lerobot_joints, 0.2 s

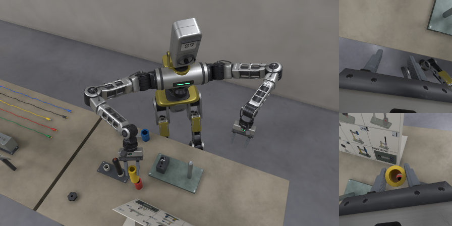R joints 122 64 -120 107 -109 62 56, 541 -337 217, 61 -9 -79, -14 -99 0, 42. L joints 123 61 -122 115 -83 62 17, 453 237 173, 29 -19 -94, -54 -84 0, 62. Torso joints 377. Base. Camera 1097 -229 1367, -61 9 -79, 17 99 -2
{"right_j1.pos": 121.8, "right_j2.pos": 64.5, "right_j3.pos": -119.6, "right_j4.pos": 107.3, "right_j5.pos": -108.5, "right_j6.pos": 61.6, "right_j7.pos": 56.0, "right_grip.pos": 38, "left_j1.pos": 122.6, "left_j2.pos": 61.5, "left_j3.pos": -121.7, "left_j4.pos": 114.9, "left_j5.pos": -83.3, "left_j6.pos": 62.5, "left_j7.pos": 17.5, "left_grip.pos": 56, "t1.pos": 376.9, "forward.pos": 0.0, "left.pos": 0.0, "turn_left.pos": 0.0}

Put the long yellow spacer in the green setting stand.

{"right_j1.pos": 124.5, "right_j2.pos": 59.8, "right_j3.pos": -117.8, "right_j4.pos": 111.8, "right_j5.pos": -107.0, "right_j6.pos": 66.8, "right_j7.pos": 63.2, "right_grip.pos": 29, "left_j1.pos": 122.5, "left_j2.pos": 61.5, "left_j3.pos": -121.8, "left_j4.pos": 115.0, "left_j5.pos": -83.4, "left_j6.pos": 62.3, "left_j7.pos": 17.6, "left_grip.pos": 56, "t1.pos": 377.7, "forward.pos": 0.0, "left.pos": 0.0, "turn_left.pos": 0.0}
